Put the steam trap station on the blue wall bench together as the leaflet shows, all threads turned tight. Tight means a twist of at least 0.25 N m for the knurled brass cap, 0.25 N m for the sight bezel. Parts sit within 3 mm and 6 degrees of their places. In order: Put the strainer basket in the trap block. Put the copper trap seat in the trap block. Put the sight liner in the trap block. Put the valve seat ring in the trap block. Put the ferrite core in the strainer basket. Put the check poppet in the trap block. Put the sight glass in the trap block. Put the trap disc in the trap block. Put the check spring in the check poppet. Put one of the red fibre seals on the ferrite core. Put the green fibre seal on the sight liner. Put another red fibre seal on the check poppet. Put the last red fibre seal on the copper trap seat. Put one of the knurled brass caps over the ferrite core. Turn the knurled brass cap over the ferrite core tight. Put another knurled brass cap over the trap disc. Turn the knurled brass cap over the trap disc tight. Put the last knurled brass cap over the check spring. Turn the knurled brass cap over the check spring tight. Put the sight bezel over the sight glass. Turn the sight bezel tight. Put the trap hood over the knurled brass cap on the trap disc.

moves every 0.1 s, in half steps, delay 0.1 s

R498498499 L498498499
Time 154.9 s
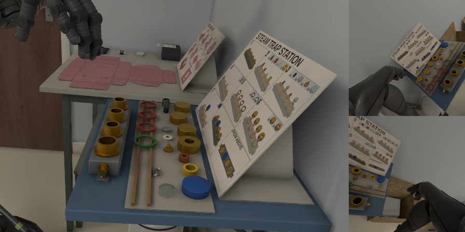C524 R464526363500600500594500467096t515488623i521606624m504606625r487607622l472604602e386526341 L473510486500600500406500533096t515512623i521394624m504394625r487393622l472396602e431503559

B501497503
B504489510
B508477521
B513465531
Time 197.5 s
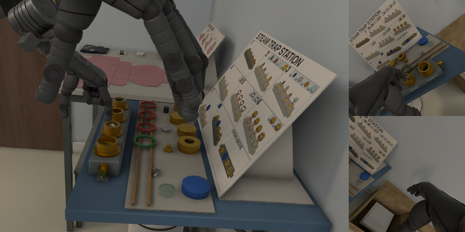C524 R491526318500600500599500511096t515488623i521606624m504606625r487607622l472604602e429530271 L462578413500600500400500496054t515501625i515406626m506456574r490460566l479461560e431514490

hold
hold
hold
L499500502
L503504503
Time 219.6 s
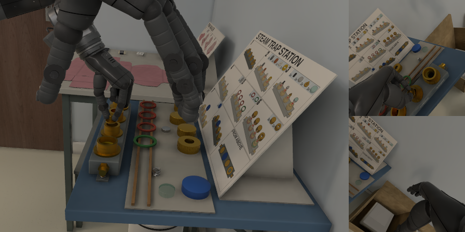C524 R491526318500600500599500511096t515488623i521606624m504606625r487607622l472604602e429530271 L476577415499600500403499523000t515465624i516445626m507455565r490458558l478459553e428517496

L502504501t501497499i501505499m500501503r500500502l501501502
L499506502r500500502l501501502
L497506501t500497499i500504499m500500502r500500502
L497504501i500503499m500500502l500501501
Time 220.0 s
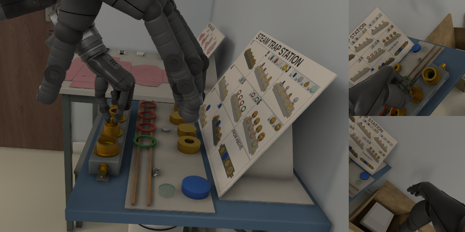C524 R491526318500600500599500511096t515488623i521606624m504606625r487607622l472604602e429530271 L476578414499600500403499523000t515466624i516445626m506456568r490459561l479460555e428518495

Lr500500501l500501501
hold
Lm500500501r500500501l501500501
hold
Lt500498499i500502499
L497498501500504500500t500499500i500501500l499500500
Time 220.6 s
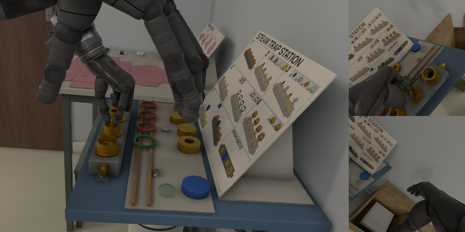C524 R491526318500600500599500511096t515488623i521606624m504606625r487607622l472604602e429530271 L476579414499600500403499523000t515466624i516445626m506456570r490459562l479460556e428518495

L497498501500506500500t500501500i500499500m500500499r500500499
L497498501500506500500t500501500i500499500
L500496500t500502500i500498500
L507488490500504500500t500503500i499497500
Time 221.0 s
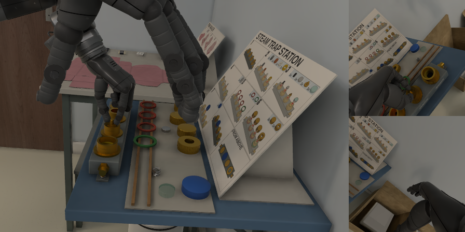C524 R491526318500600500599500511096t515488623i521606624m504606625r487607622l472604602e429530271 L476578414499600500403499526002t515467624i516443626m507456569r490459561l478461556e428518496

L519482475500506500500t500506500i499492499m500500502r500500502l501500501
L540486448500520500500t500511500i499487499l501500502e531496457
L558496424500536500500t500514500i499484499m500501503r500500502e541504444
L571506411498546499500i500488500m500500502r500500502l501500502e550518430
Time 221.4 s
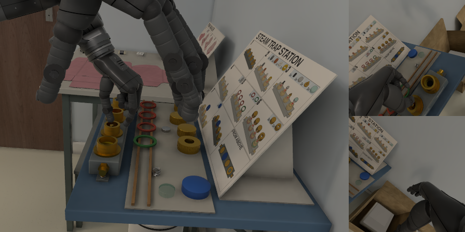C524 R491526318500600500599500511096t515488623i521606624m504606625r487607622l472604602e429530271 L484577405499600501408498538020t515478624i515430625m507457572r490459563l478461558e434518488

L571512410498548499500t500505500m500500502
L571518411499546497500t501500500m500499502
L568518413499546497500r500501501
L564520420499542497500t500499500
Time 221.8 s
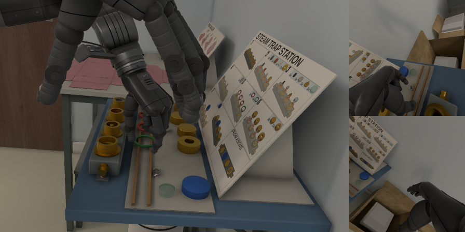C524 R491526318500600500599500511096t515488623i521606624m504606625r487607622l472604602e429530271 L498580387499600501425498566027t515482624i515424625m507456574r490459565l479461559e443525472

L557522428498538499500r500501501
L542522448498526499500
L525520468499514497500
L511512487
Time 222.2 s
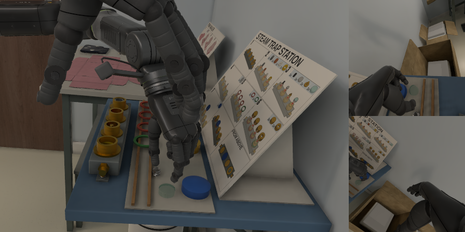C524 R491527317500600500599500511096t515488623i521606624m504606625r487607622l472604602e429530271 L507584375499600501439498579027t515482624i515424625m507456574r490460566l479461559e448534458

L501502496499502497500
hold
hold
hold
L500518500
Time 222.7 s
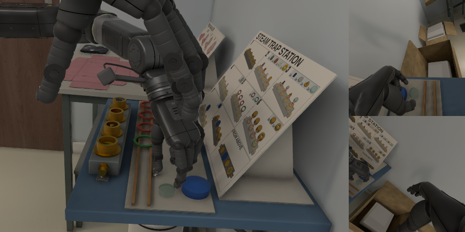C524 R491526318500600500599500511096t515488623i521606624m504606625r487607622l472604602e429530271 L508585374500600500439500580027t515482624i515424625m507456574r490460566l479461559e448534457

L500534500e502514492
L498540499
L498526499
L497516501
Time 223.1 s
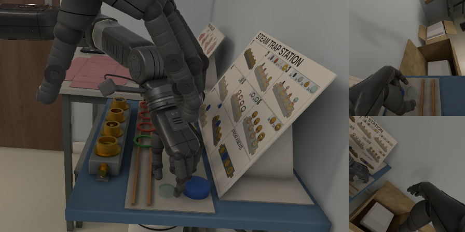C524 R491526318500600500599500511096t515488623i521606624m504606625r487607622l472604602e429530271 L508591374499600500439499579027t515482624i515424625m507456574r490460566l479461559e448537457

hold
hold
hold
L499498504500496500500t500497500i500503500
L499498504500492500500t500495500i500505500
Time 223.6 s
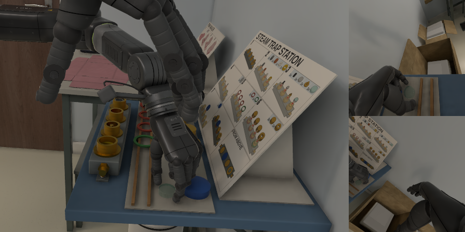C524 R491526318500600500599500511096t515488623i521606624m504606625r487607622l472604602e429530271 L508592374500600500439500579027t515482624i515425625m507456574r490460566l479461559e448538457

Lt500495500
Lt500496500i500505500
Lt500496500i500505500
Lt500496500i500506500
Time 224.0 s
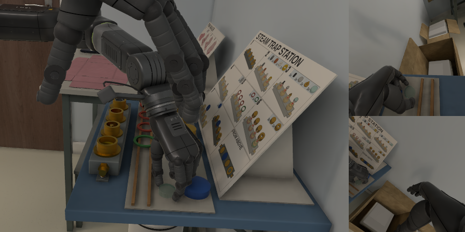C524 R491526318500600500599500511096t515488623i521606624m504606625r487607622l472604602e429530271 L508592374500600500437500577019t515477624i515429626m507456574r490460566l479461559e448537457

L497500501t500496500i500506500
L496496501t500501500i500507500
L492482506500502500500t500497499i500506498
L484462512500504500500t500492498i501508497m500500497r500500497l500500498
